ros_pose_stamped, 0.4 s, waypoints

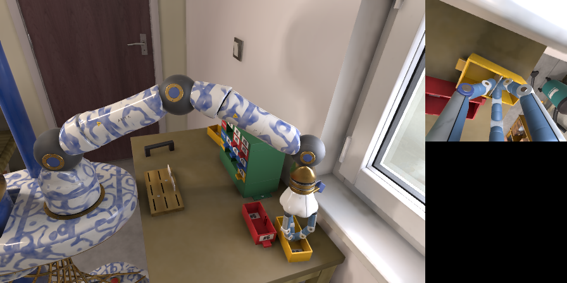R 614 -274 36, 0 -12 -99, -19 -97 12, 0, tips 0 -9 146, 6 5 146, -5 5 146. Base. Camera 242 -649 619, 28 80 -53, 95 -31 4
pose: {position: {x: 0.6136, y: -0.2743, z: 0.0363}, orientation: {x: 0.993, y: -0.096, z: 0.004, w: 0.063}}
gripper: {position: 0.0000}
thumb: {thumb_x: 0.0000, thumb_y: -0.0087, thumb_z: 0.1462}
index: {index_x: 0.0057, index_y: 0.0047, index_z: 0.1459}
middle: {middle_x: -0.0051, middle_y: 0.0047, middle_z: 0.1463}
base: {forward: 0.0000, left: 0.0000, turn_left: 0.000}

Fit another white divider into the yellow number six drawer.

pose: {position: {x: 0.6132, y: -0.2742, z: 0.0361}, orientation: {x: 0.993, y: -0.095, z: 0.002, w: 0.069}}
thumb: {thumb_x: 0.0000, thumb_y: -0.0098, thumb_z: 0.1462}
index: {index_x: 0.0070, index_y: 0.0050, index_z: 0.1460}
middle: {middle_x: -0.0062, middle_y: 0.0050, middle_z: 0.1464}
base: {forward: -0.0001, left: 0.0000, turn_left: 0.000}
